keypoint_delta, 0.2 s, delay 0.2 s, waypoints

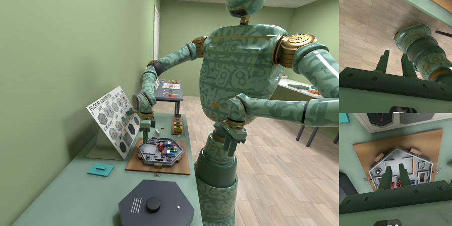R -95 424 663, -3 100 -1, -3 1 100, 19. L 280 390 556, 0 100 0, -14 0 99, 32. Base. Camera 512, 2 38 92, 100 -6 0

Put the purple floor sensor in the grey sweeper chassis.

R469469598482501506504500504 L499500500502500500501500500 B500500500
